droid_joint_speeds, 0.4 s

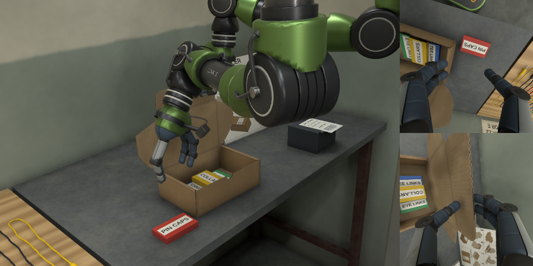R joints -28 9 98 9 -103 19, 546 40 273, 61 26 -75, 76 6 64, 22, tips 0 -20 145, 12 19 146, -12 20 146. L joints -13 -11 102 -36 -103 -62, 389 215 156, 13 -2 -99, -28 96 -5, 67, tips 0 43 146, 12 -42 147, -12 -42 147. Torso joints 827. Base. Camera -328 653 575, 75 -54 -38, -60 -80 -5

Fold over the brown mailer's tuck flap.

[0.00, -0.01, 0.01, -0.01, 0.01, 0.00, 0.92, 0.000, 0.012, 0.000, 0.000, -0.011, 0.000, 0.000, -0.011, 0.000, 0.00, 0.00, 0.00, 0.00, 0.00, 0.00, 0.46, 0.000, 0.000, 0.000, 0.000, 0.000, 0.000, 0.000, 0.000, 0.000, 0.000, 0.000, 0.000, 0.000]
